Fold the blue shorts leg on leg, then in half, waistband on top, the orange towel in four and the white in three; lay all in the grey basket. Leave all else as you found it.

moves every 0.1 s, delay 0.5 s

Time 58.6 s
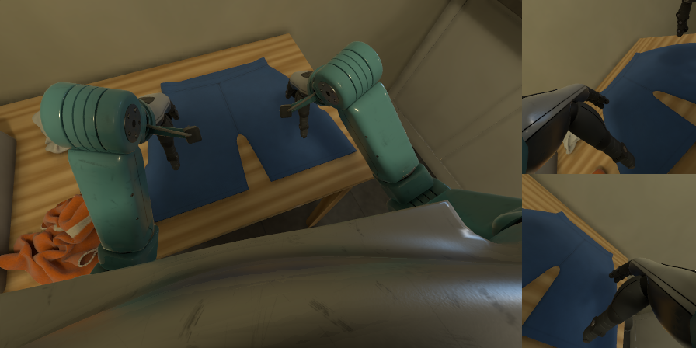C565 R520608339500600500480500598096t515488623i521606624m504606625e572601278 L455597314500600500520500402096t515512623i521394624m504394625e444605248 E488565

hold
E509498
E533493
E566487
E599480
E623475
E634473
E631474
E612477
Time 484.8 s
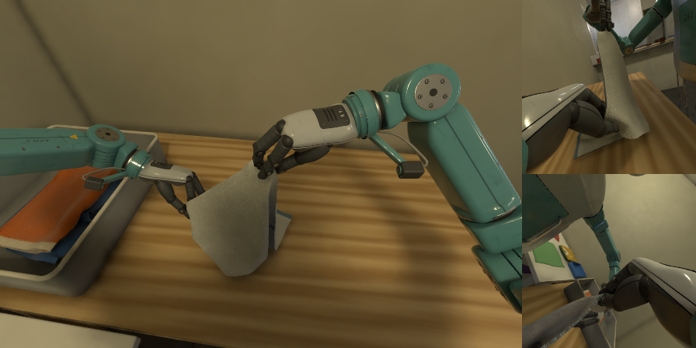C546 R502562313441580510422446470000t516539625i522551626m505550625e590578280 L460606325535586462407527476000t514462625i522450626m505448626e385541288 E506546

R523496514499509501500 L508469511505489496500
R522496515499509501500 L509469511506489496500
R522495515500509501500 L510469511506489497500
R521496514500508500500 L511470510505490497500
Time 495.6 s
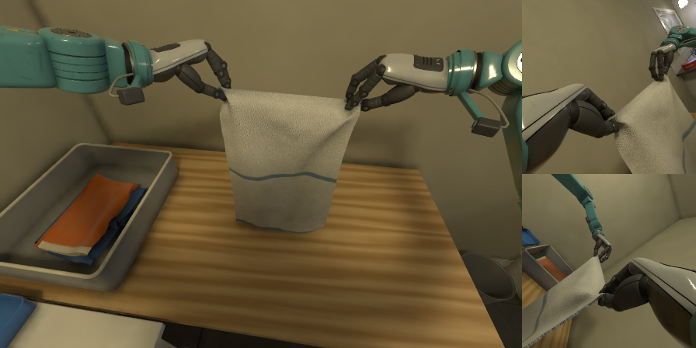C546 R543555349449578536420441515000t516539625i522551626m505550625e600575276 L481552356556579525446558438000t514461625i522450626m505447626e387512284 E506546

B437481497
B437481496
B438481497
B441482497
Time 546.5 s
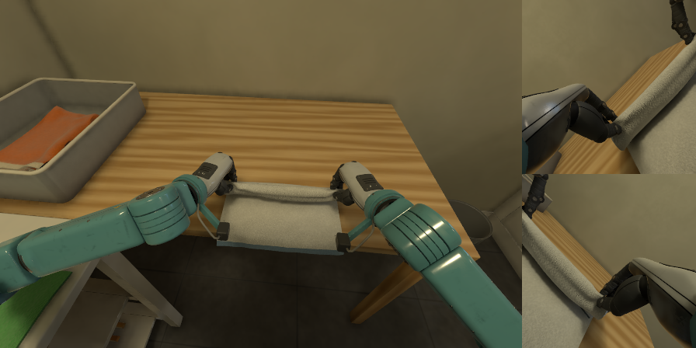C546 R542601333494586551490449585002t518535624i521552626m506551625e595603241 L481601339517586548472551419002t517467625i522449626m502451626e395585276 E506546

R499512485506499501500 L498512485506501498500
R499512485506498501500 L498512486505501498500
R499511486505499501500 L498512486504501499500
R499512486503499500500 L498511486504501499500
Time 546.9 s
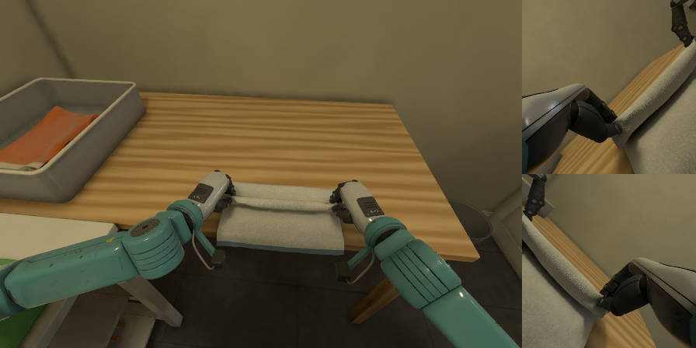C546 R541605327492582557489442581002t518535624i521553626m506551625e596604232 L480605334520582554472557423002t518467625i522449626m507451626e393587270 E506546

R499512486503500500500e497500479 L498511486503500499500e496502488
R499511487503500501500e496500478 L498512486503500499500
R499510488503499501500 L498511487503501499500
R499509489503499500500 L498509489503501499500
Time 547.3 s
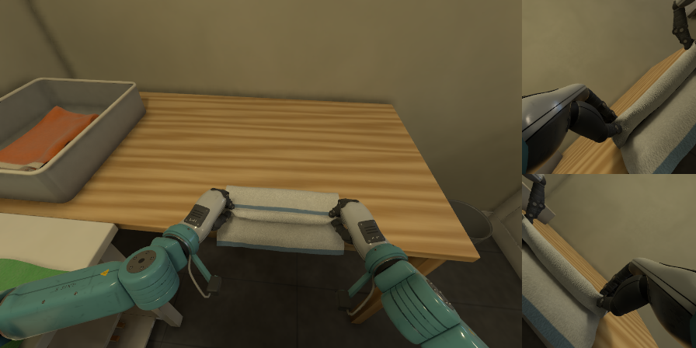C546 R541610321490576564488436576002t518535624i521553626m506551625e596606219 L479610328523577560472564428002t518467625i522449626m507451626e390591262 E506546

R499508490503500500500 L499507491503500499500
R500506492503500501500 L499506493502500499500
L499504496501501499500
R500502499
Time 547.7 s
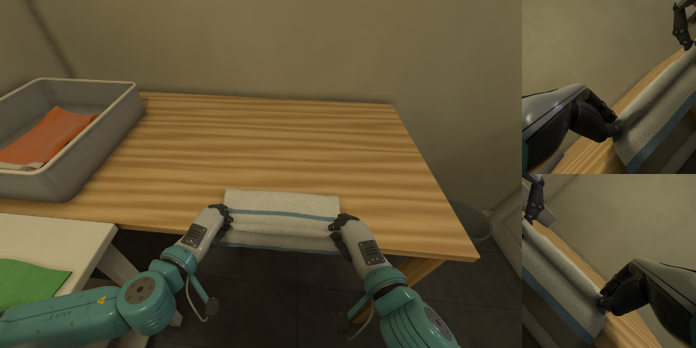C546 R540615315489574567488432573002t518535624i521553626m506551625e594606210 L479615322525574563473568432002t518467625i522449626m507450626e389592257 E506546

L500502500
hold
hold
L500501500
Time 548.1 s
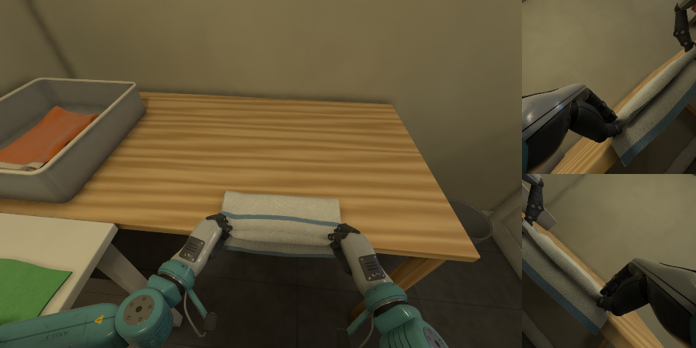C546 R540617312488571570488429570002t518535624i521553626m506551625e590606202 L478617318526571566473571434002t518467625i522449626m507450626e388593253 E506546

hold
hold
hold
hold
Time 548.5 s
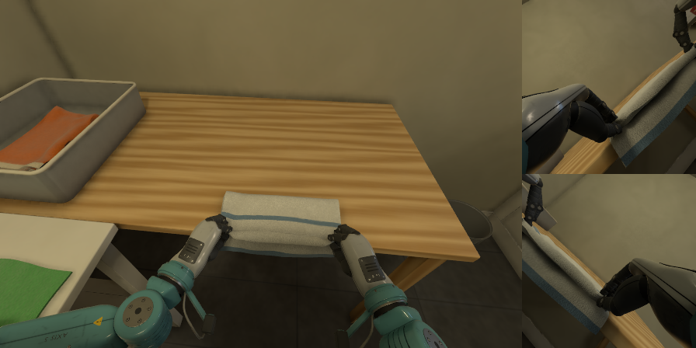C546 R540617312488570570488429570002t518535624i521553626m506551625e590606201 L478617318527570566473571435002t518467625i522449626m507450626e388593252 E506546

hold
R501496503498500499500 L500497503498499501500
R501491505496501499500 L500492505496499501500
R501487508495501499500 L501487508495499501500
R501484510495501499500 L501484510496498502500
R501483512496501499500 L501482512496498502500
R502482513496501499500 L501482513495499502500
R502482513495501500500 L501482514495499502500
R502483514495501499500 L501482514496499502500
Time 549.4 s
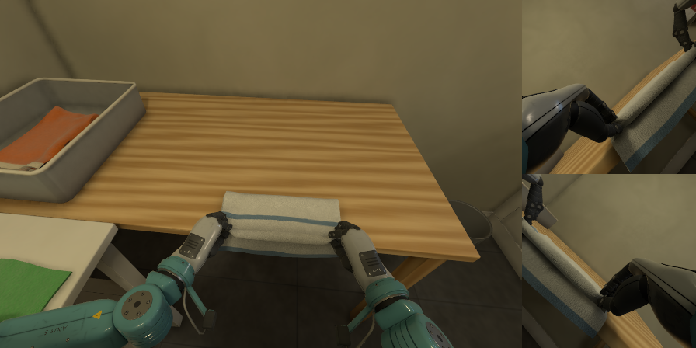C546 R540615313489573567488432572002t518535624i521553626m506551625e592606204 L478615319526573563473568432002t518467625i522449626m507450626e388593253 E506546

R502483515495502499500 L501483515495499502500
R502483516494502499500 L501484516494498502500e507490524
R502483517493502499500 L502484518493498502500
R502483519493502499500 L502483520493498502500
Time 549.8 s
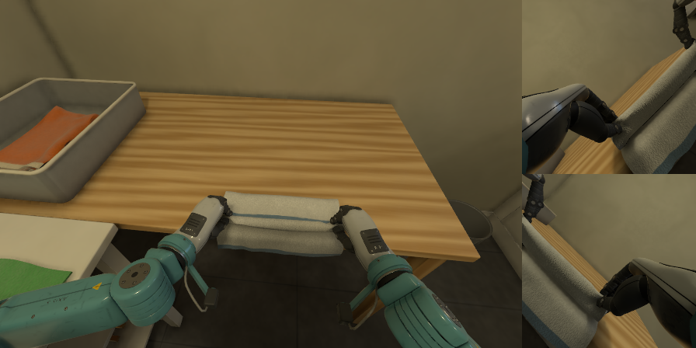C546 R540608318491578562489437577002t518535624i521553626m506551625e596605215 L479608324522578559473563427002t518467625i522449626m507451626e389591260 E506546

R502483521493502500500e496492539 L502483521493498502500
R502484522493502500500 L501484521493498502500
R503485522493502499500 L502485522493498502500
R503486523493502499500 L502486523494498502500
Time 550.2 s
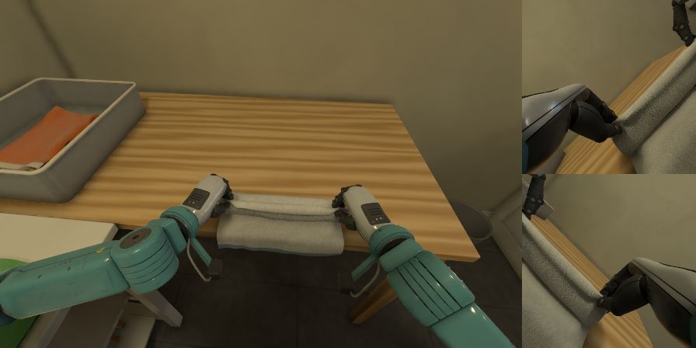C546 R541601324493583556490444582002t518535624i521553626m506551625e596605229 L479602330519583553473556422002t518467625i522450626m507451626e392588268 E506546

R503488523493502499500 L502488523494498502500
R503491523493502499500 L502491523494498502500
R503494523494502500500 L502493523494498502500
R503495523495502500500 L502495523495498502500
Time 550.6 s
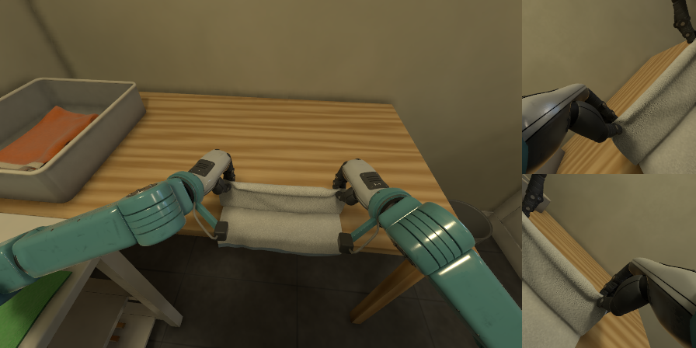C546 R542595332495588547492453588002t518535625i521552626m506550625e594602244 L480595339515588544473547416002t518467625i522450626m507451626e397584278 E506546

R503496525496502500500 L502496525496498501500
R503496526496502500500 L502497527497498501500
R503497527496502500500 L502497527497498501500e512489513
R504497527497502500500 L502497527497498501500
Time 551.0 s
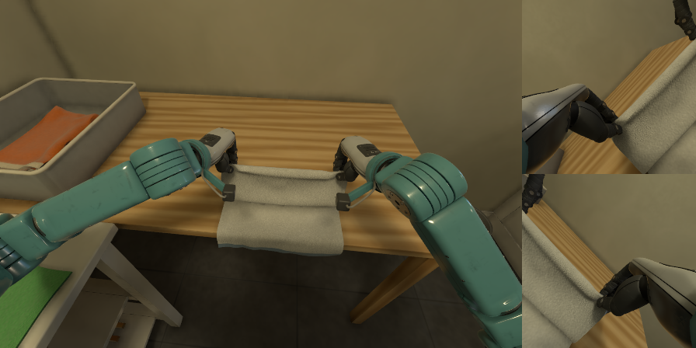C546 R543590341498593538493462592002t518535625i521552626m506550625e590597258 L481590348511593536474538411002t518468625i522450626m507451626e402580286 E506546

R503497527497502500500m499490495 L502497527496498501500
R503498525497502500500 L502498526496498501500
R503498523496502500500 L501498523497498501500
R503499521496502500500t502531487i498479490 L501499520497498501500
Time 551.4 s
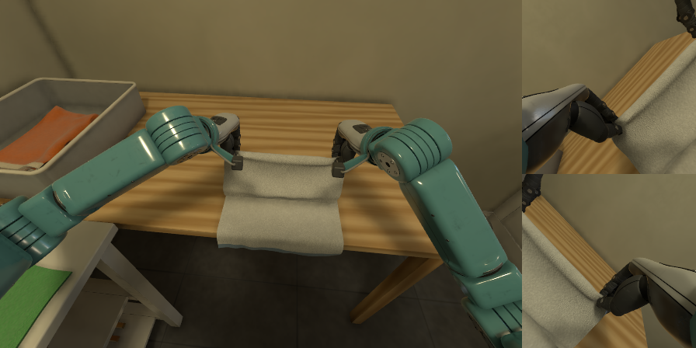C546 R544589351498595531496469595002t518534625i521552626m506550625e586593267 L483589358508595531476532408002t518468625i522450625m507451626e408577292 E506546

R503499518497502500500 L501499518497498501500
R503500514497502500500m503490495 L500501514497498501500
R502500508 L500500508
Rt501532486i497479490
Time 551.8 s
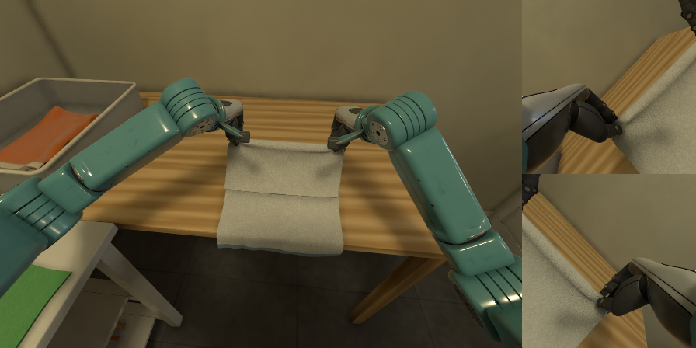C546 R545587362499597526498474597002t517534625i521552626m502550625e582587275 L484587368506597525477526406002t518468625i522451625m507451626e415572297 E506546

hold
hold
hold
hold
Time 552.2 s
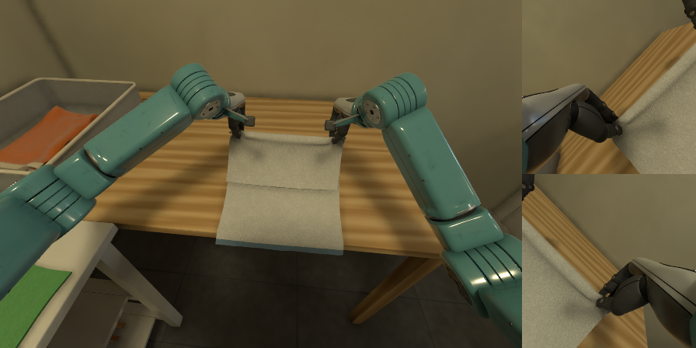C546 R546587368500598521500479598001t518534625i522552626m504550625e579582280 L484587375505598521479521404002t518468625i522451625m507451626e420569301 E506546

hold
hold
hold
hold
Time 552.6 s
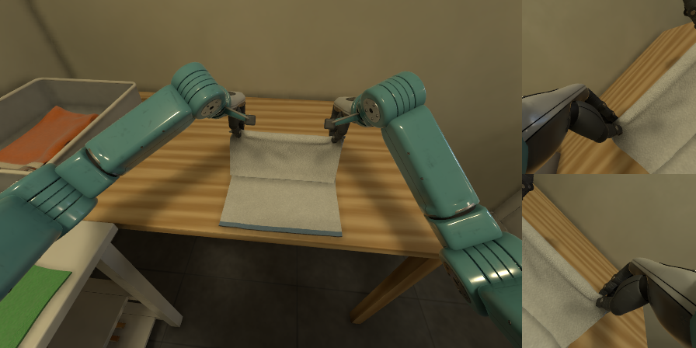C546 R546587368500598521500479598001t518534625i522552626m506549625e578581280 L484587375505598521480521404002t518468625i522451625m507451626e420568301 E506546

hold
hold
hold
hold
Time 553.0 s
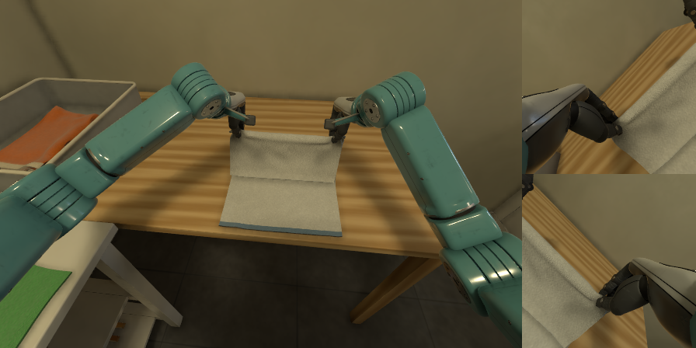C546 R546587368500598521500479598001t518534625i522552626m506550625e578581280 L484587375505598521480521404002t518468625i522451625m507451626e420569301 E506546

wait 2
R500498495502499500500 L499498495501501500500
R499496489504498500500 L498496489503502499500
R499495483504498500500 L498494484505502499500
R498494481504498500500 L498494482505502499500
R499495482505497500500 L498496481504503499500
R499497482505497500500 L498498482504503499500
R499500483504498500500e511508487 L498500484504502499500
R499502485504498500500 L498502485504501499500
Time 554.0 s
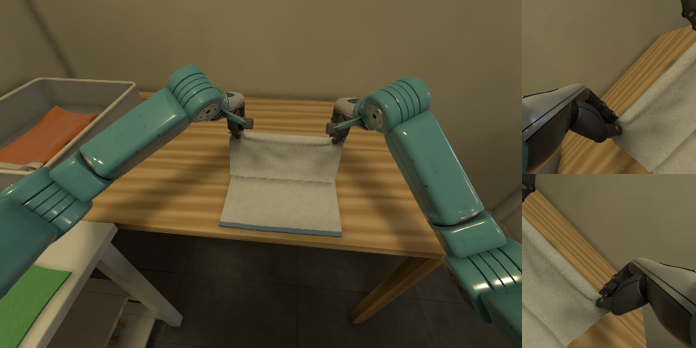C546 R545586366499597525499475597001t518534625i522552626m506550625e580583279 L484586372506597524478525406002t518468625i522451625m507451626e419569300 E506546

R499505486504498500500 L497504486505501499500
R499506487505499500500 L498506486505502499500e487505491
R499506487505499500500 L498507487504502499500
R499507487504498500500 L498507487504502499500
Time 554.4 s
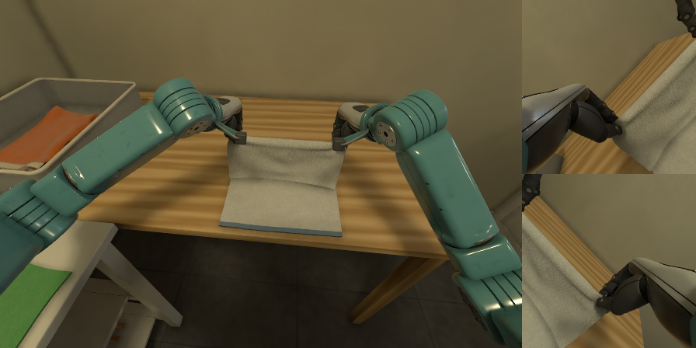C546 R545584358498595531495468595001t518535625i522552626m506550625e583587274 L483584365508595530475531408002t518468625i522451625m507451626e413572297 E506546

R499508486504498501500 L498508487504501499500
R499509486504499501500 L499508486504501498500
R499510486504499500500 L499510486504502498500
R499511486504499500500 L498511486504502499500
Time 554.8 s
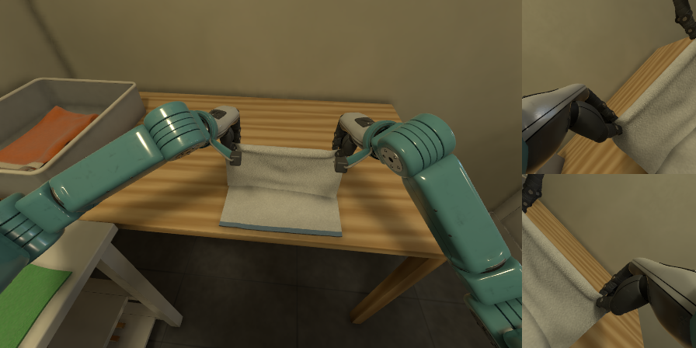C546 R544586353498593538494462592001t518535625i522552626m506550625e587591268 L483586359511592537474538411002t518468625i522451625m507451626e408575293 E506546

R499511487504498500500 L498511487504501499500
R499511488504498501500 L498511488504501499500
R500510490504499501500 L498510490504501499500
R500507493504499500500 L499507493503501499500
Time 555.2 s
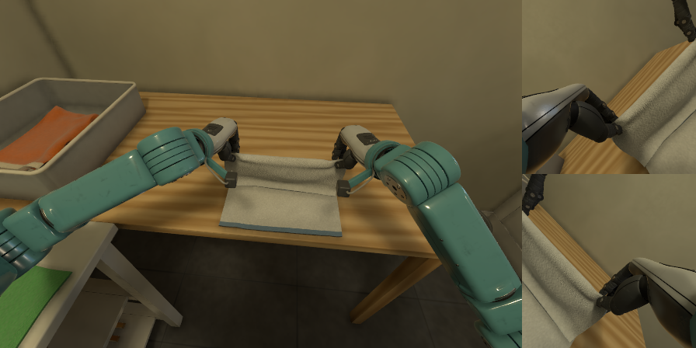C546 R543589347496590543492456590001t518535625i522552626m506550626e589596260 L482589353514590542473544414002t518468625i522450625m507451626e404579288 E506546

R500504496 L500504496502501499500
R500502498501500500500
R500500500
hold
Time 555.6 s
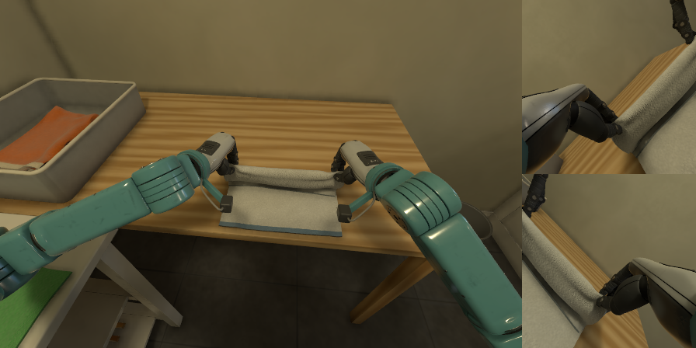C546 R543594342494587549490451587001t518535625i522553626m506550626e592600252 L481594348516587547472549418002t518468625i522450626m507451626e400583283 E506546

hold
hold
hold
R500503497502500500500 L499503497502500500500
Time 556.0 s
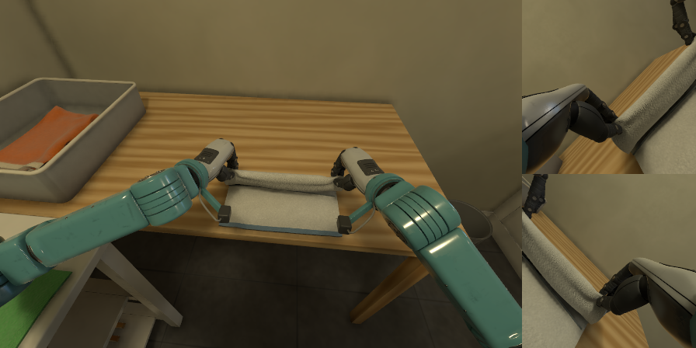C546 R543595340494586551490448585001t518535625i522553626m506550626e592602248 L481595347517586549472552419002t518467625i522450626m507451626e399584280 E506546

R500507493503499500500 L499507494503500499500
R499510490504499501500 L499510490504501499500
R499511489504499501500 L499511489504501499500
R499513488504499501500 L498513488504501498500
R499514488505499500500 L498514488504500498500
R499514488505500500500 L498514487504500499500
